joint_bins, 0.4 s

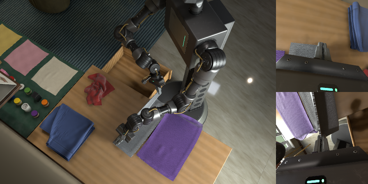R joints 56 1 -98 107 -59 -37 -22, 280 121 907, -4 47 -88, 35 -82 -45, 3. L joints 17 4 1 84 7 -63 18, 648 330 882, 62 12 -78, 38 -91 16, 4. Torso joints 878. Base. Camera 667 831 2482, -15 -43 -89, -93 37 -3

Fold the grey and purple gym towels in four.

122 105 118 106 123 118 132 0 121 126 150 125 105 140 128 8 128 128 128 128
